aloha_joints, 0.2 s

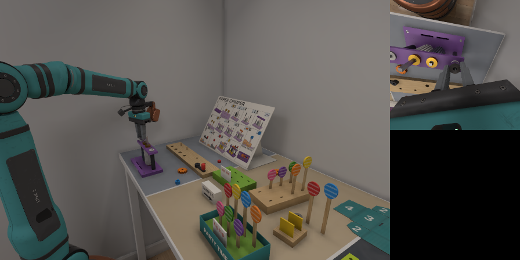R joints -18 -8 111 0 77 16, 541 161 928, 0 0 -100, -4 100 0, 25. Base. Camera -48 -721 1281, 71 63 -31, 66 -75 -4
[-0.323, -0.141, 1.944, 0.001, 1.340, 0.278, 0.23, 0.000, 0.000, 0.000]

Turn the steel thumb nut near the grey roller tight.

[-0.325, -0.146, 1.948, -0.003, 1.333, 0.901, 0.15, 0.000, 0.000, 0.000]
